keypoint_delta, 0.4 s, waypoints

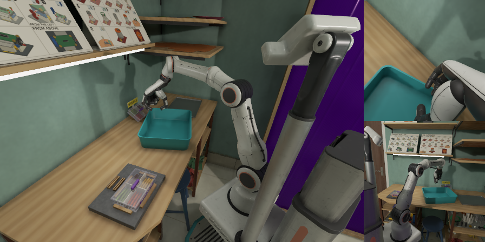R -136 471 957, 15 99 -3, -97 16 17, 30, tips 23 31 157, 23 103 159, 9 62 105, -14 57 94, -30 56 85. Base. Camera 652, 2 49 87, 100 -4 0

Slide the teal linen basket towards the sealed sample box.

done
